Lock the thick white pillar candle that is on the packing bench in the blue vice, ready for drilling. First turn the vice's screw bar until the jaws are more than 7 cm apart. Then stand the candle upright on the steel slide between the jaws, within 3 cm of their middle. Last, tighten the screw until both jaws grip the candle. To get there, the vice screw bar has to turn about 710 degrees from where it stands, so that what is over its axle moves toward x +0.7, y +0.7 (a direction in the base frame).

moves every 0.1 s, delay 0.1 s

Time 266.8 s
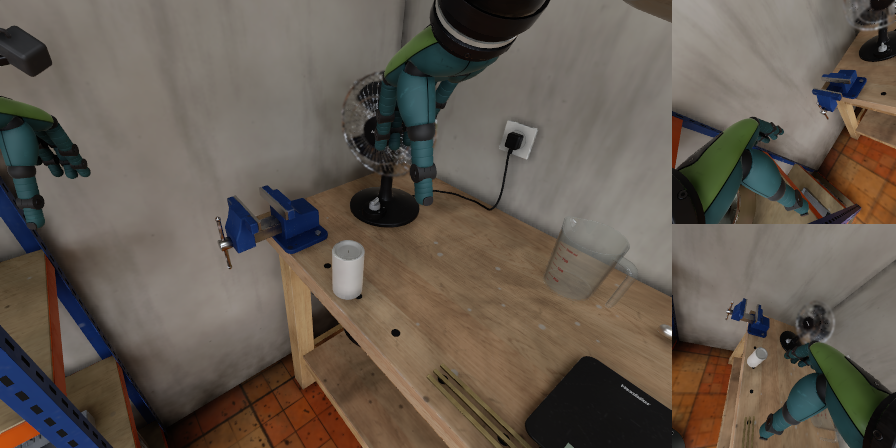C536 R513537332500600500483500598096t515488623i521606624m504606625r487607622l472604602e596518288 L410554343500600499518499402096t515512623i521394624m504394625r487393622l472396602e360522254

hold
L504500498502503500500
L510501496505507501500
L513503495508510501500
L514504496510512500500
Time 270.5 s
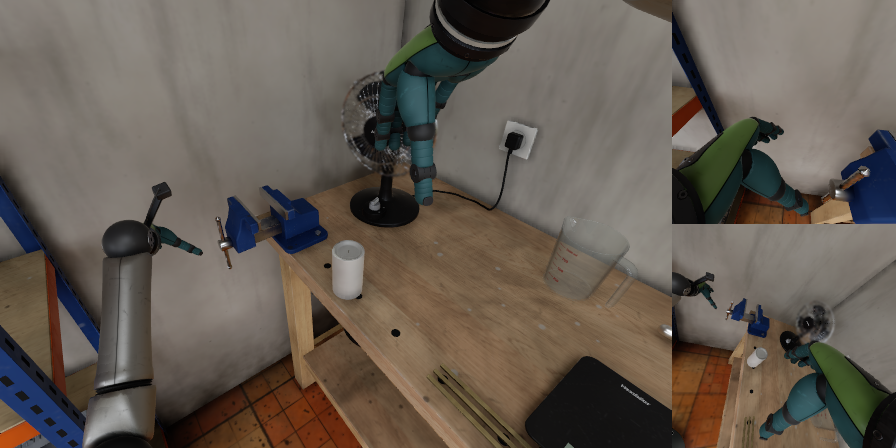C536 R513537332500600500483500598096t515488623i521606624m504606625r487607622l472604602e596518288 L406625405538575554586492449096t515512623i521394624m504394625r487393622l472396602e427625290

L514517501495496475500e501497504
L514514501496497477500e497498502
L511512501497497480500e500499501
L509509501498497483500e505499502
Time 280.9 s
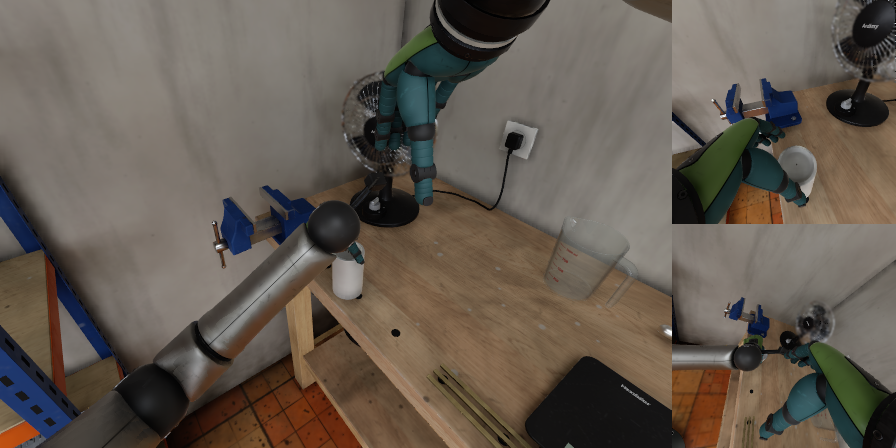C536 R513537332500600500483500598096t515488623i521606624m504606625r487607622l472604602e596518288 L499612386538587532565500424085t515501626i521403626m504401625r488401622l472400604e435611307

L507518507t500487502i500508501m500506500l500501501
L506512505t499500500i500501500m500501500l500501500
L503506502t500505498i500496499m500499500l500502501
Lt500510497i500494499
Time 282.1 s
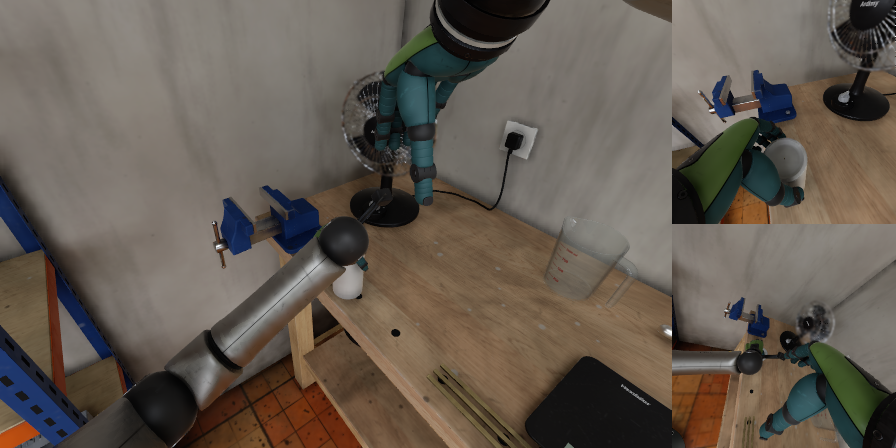C536 R513537332500600500483500598096t515488623i521606624m504606625r487607622l472604602e596518288 L502620389538586533565500424074t515497624i521408625m504408625r488407622l473413610e438613305

Lt500494500i500505500m500505500r500505500l499499499
Lt500494500i500505500m500505500r500505500l499497498
Lt500500501i500505500m500505500r500505500l499497498
Li500505500m500501500r500505500l499495498
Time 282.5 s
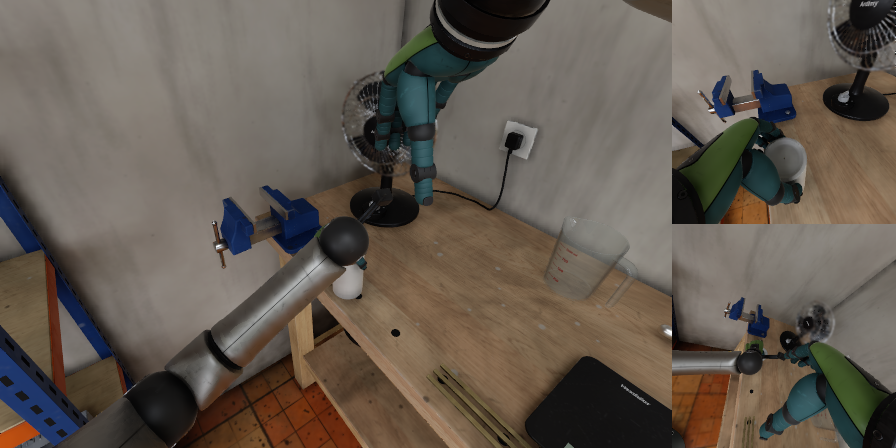C536 R513537332500600500483500598096t515488623i521606624m504606625r487607622l472604602e596518288 L502620389538586533565500424064t515493624i521414625m504414625r488413622l473418611e438613305

Li501500500r500505500l499492498
Lt501486499i500504500m500502500
Lt501474497i500511499m500506499l499495499
Lt502466494i499517499m500510499
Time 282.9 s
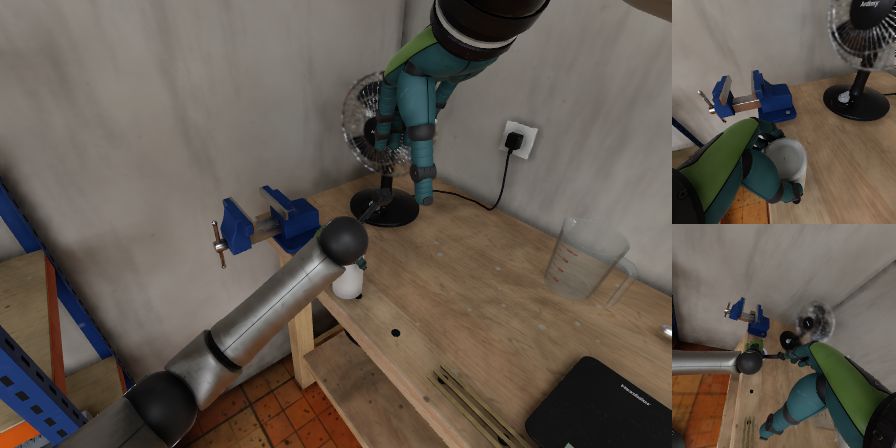C536 R513537332500600500483500598096t515488623i521606624m504606625r487607622l472604602e596518288 L502620389538587533565500424062t515492625i521415625m504414625r488419622l472411609e438613305

L500498500i499518498m500511498r500505500
L500491501t502468494i499520498m500513498l500501500
L499482501e500491508
L498469501r500505499e500486512
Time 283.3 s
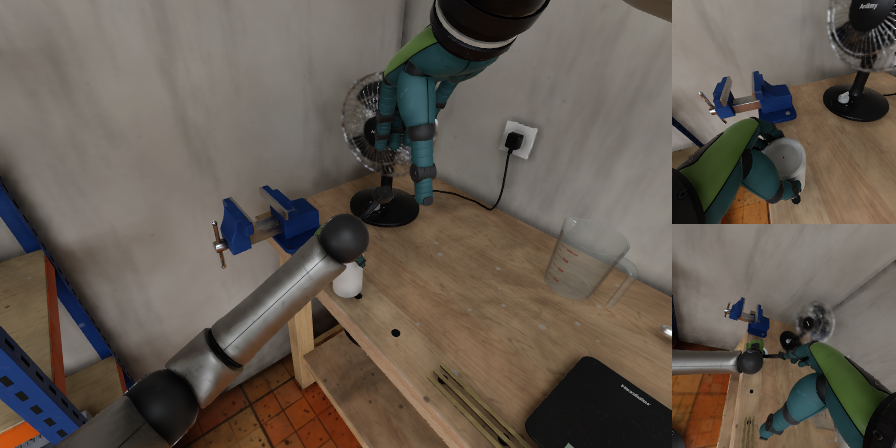C536 R513537332500600500483500598096t515488623i521606624m504606625r487607622l472604602e596518287 L502618389538587532565500424058t515489625i521416626m504415625r487420622l472412609e439613305

L496460503l500501500e500481515
L493454506e494472520
L487452509e491468521
L480455514e491472517
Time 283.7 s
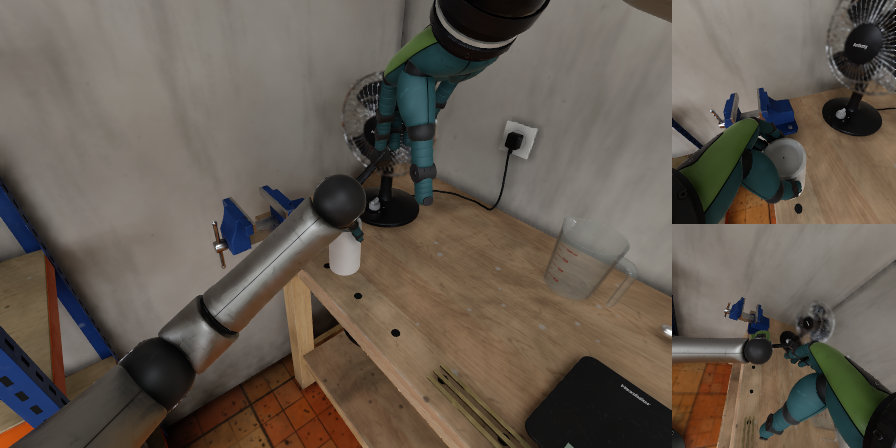C536 R513537332500600500483500598096t515488623i521606624m504606625r487607622l472604602e596518288 L500601391538587533565500424058t515489625i521417626m504416625r487421621l472413609e437604312

L475460519m501511498l500501500e491475513
L469468523
L464476526
L461484528
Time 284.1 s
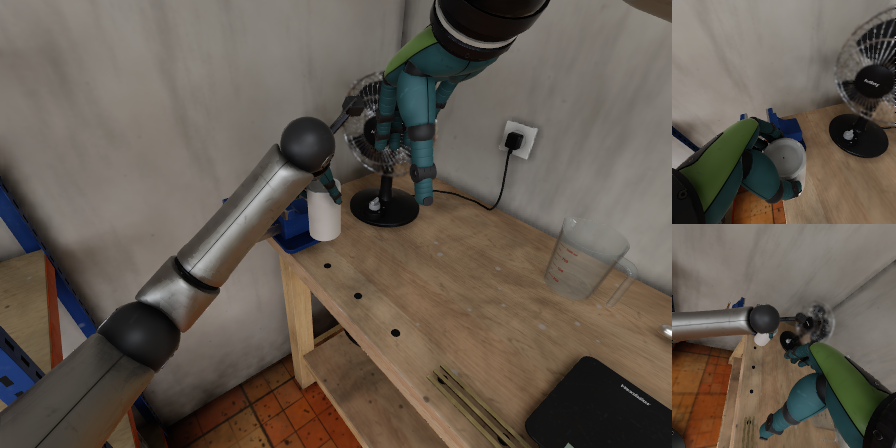C536 R513537332500600500483500598096t515488623i521606624m504606625r487607622l472604602e596518288 L488585400538587532565500424058t515489625i521417626m504416625r487421621l472414609e433593318

L460490529
L459495530
L459500530t501468493l500501500
L460503530
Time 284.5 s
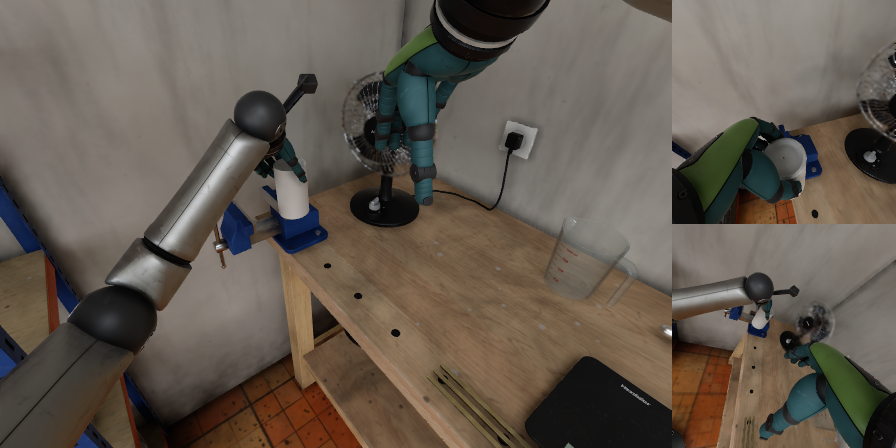C536 R513537332500600500483500598096t515488623i521606624m504606625r487607622l472604602e596518288 L470582413538587532565500424058t515489625i521417626m504416625r487421621l472414609e426587319

L460503529
L464504525
L470504522
L478503517
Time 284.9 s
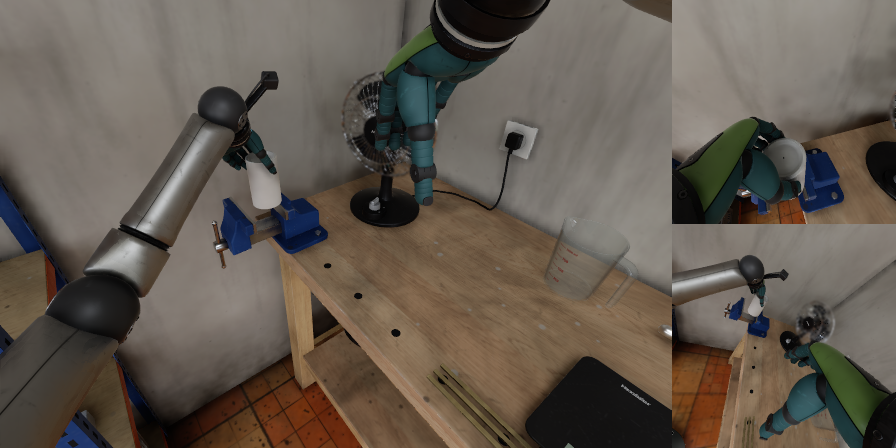C536 R513537332500600500483500598096t515488623i521606624m504606625r487607622l472604602e596518288 L453583425538587533565500424058t515489624i521417626m504416625r487421621l472415609e422583320

L484502512
L491500506
hold
hold
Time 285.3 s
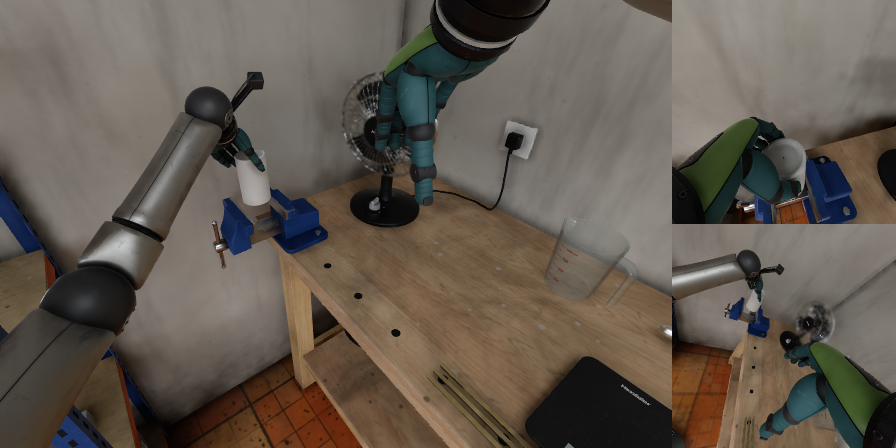C536 R513537332500600500483500598096t515488623i521606624m504606625r487607622l472604602e596518288 L447585430538586533565500424058t514489624i521417626m504416625r487421621l472415609e421581321

hold
hold
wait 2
L500504499
L500510499
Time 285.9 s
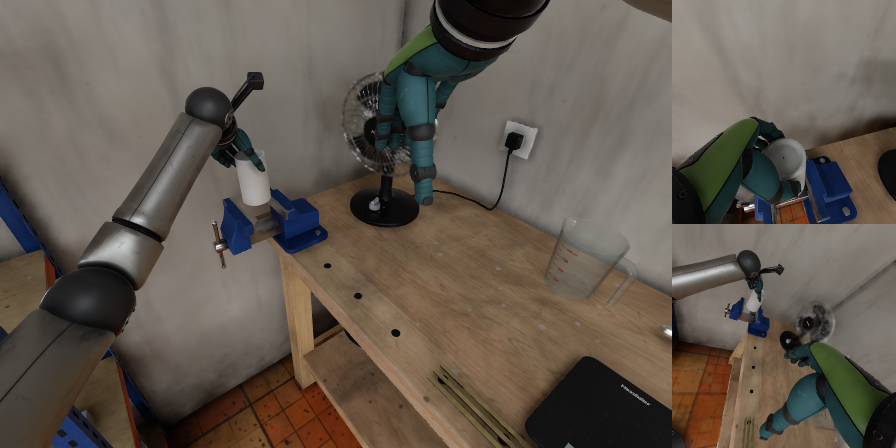C536 R513537332500600500483500598096t515488623i521606624m504606625r487607622l472604602e596518288 L447585429538586533566500425058t514489624i521417626m504416625r487421621l472415609e421581321

L499517500
L499520500
L500522500
L500522500
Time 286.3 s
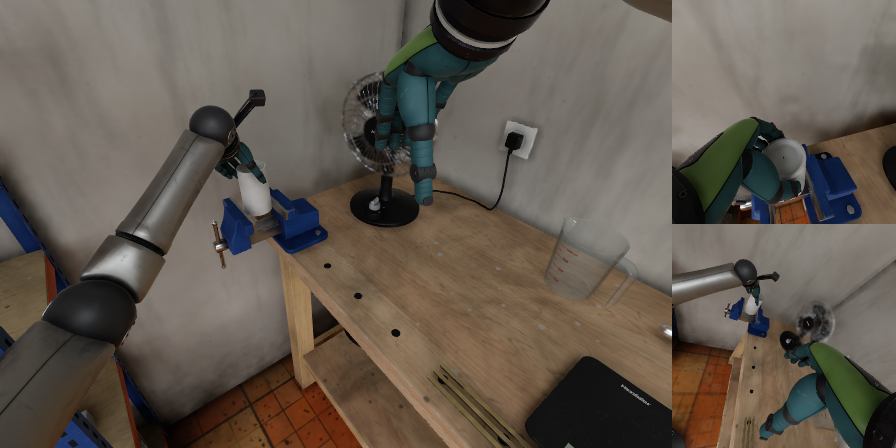C536 R513537332500600500483500598096t515488623i521606624m504606625r487607622l472604602e596518288 L447593429538586533566500425058t514489624i521417626m504416625r487421621l472415609e420585319

L500522499
L499519499
L499514500
L500510500
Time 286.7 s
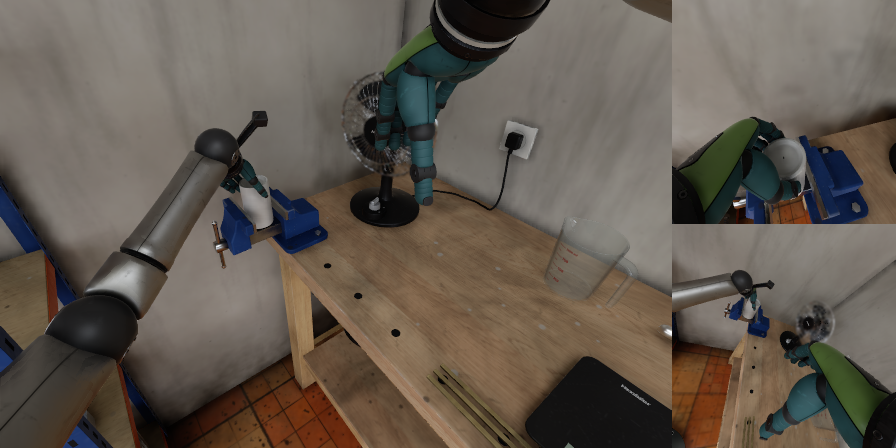C536 R513537332500600500483500598096t515488623i521606624m504606625r487607622l472604602e596518288 L447602429538586533566500425058t514489624i521417626m504416625r487421621l472415609e420590317

L500505500
L500502499
hold
hold
L500502500t500476497i500513499m500508499r501503500l500501500
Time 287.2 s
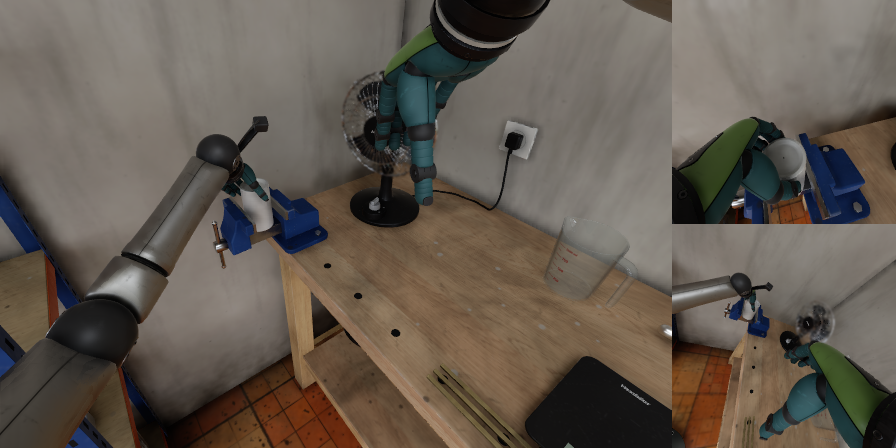C536 R513537332500600500483500598096t515488623i521606624m504606625r487607622l472604602e596518288 L447604429538586533566500425058t515489624i521417626m504416625r487421621l472415609e420591317

L500502500499500500500t500492500i500505500m500503500r500501500l500501500
Lt500501500i500499500m500499500r500499500l500499500
Li500498500m500498500r500498500l500497500
Lt500500499i500498500m500498500r500497500l501499500
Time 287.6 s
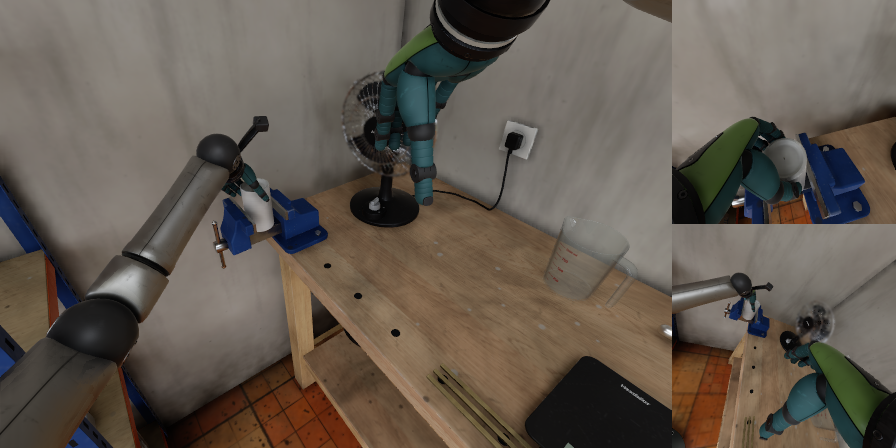C536 R513537332500600500483500598096t515488623i521606624m504606625r487607622l472604602e596518288 L447604429538586533566500425061t515492625i521417626m504416625r487420621l472416609e420591317

Lt499500500i500497500m500497500r500497500l500498500
Lt499505500i500494500m500495500r500493500l500495499
Lt499511500i500489500m500490500r500487500l499490497
Lt500515500i500486500m500486500r500483500l500487495
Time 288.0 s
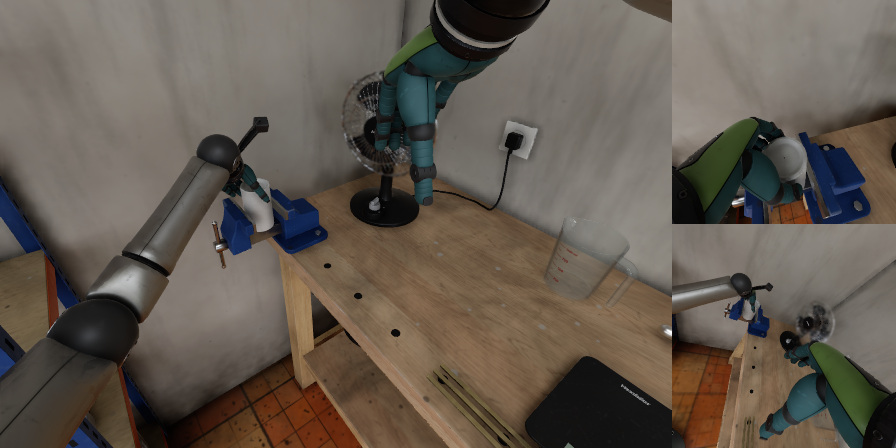C536 R513537332500600500483500598096t515488623i521606624m504606625r487607622l472604602e596518288 L447604429538587533566500425067t515494624i521413626m504412625r487416621l472412609e420591317

Lt501515499i500486499m500485500r500483500l500489495
Li500491498r500490500l500491495
Lr500493500
hold
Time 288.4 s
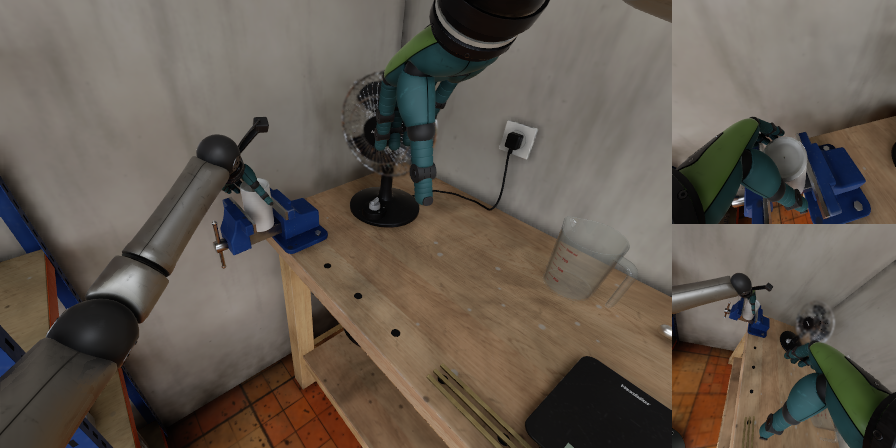C536 R513537332500600500483500598096t515488623i521606624m504606625r487607622l472604602e596518288 L447604429538587533566500425096t515511623i521396625m504395626r487397622l472398604e420591317

hold
hold
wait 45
L498491499500496499500
L497482497501491497500
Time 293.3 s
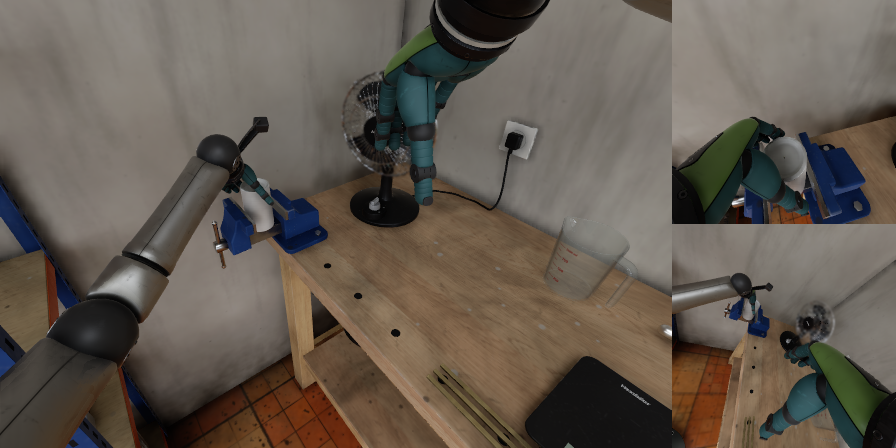C536 R513537332500600500483500598096t515488623i521606624m504606625r487607622l472604602e596518288 L447604429538587533566500425096t515512623i521399626m504394625r487393622l473399604e420591317

L495477494501486495500
L491478492501483492500
L487481491502481490500e496499499
L484485490502480489500
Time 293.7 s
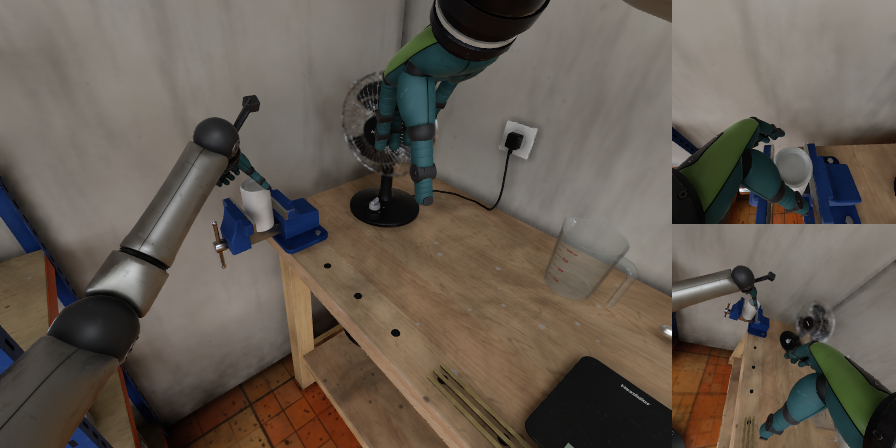C536 R513537332500600500483500598096t515488623i521606624m504606625r487607622l472604602e596518288 L444594427538582543581494441096t515512623i521399626m504394625r487393622l473399604e421590317

L482490489502481488500
L481495488503482488500
L479500488503482487500
L478504488503483486500
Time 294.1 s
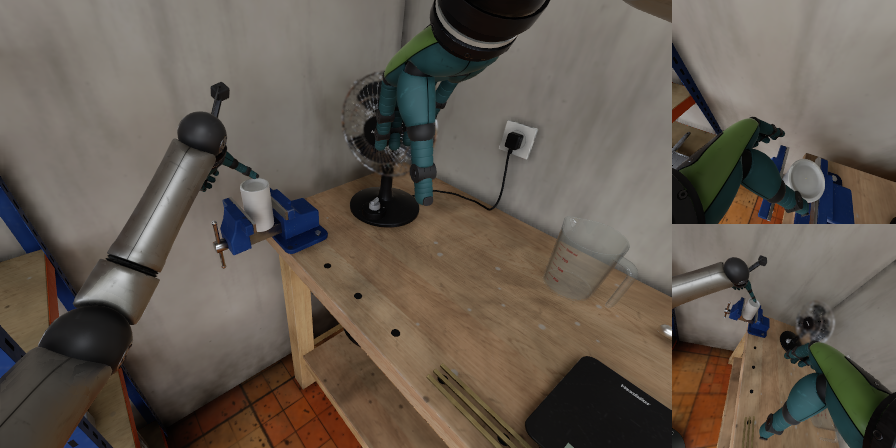C536 R513537332500600500483500598096t515488623i521606624m504606625r487607622l472604602e596518288 L436590422537573558592479466096t515512623i521399626m504394625r487393622l473399604e418592316

L477508488504483485500
L475511487504483485500
L474515487503484485500
L474518488504485484500
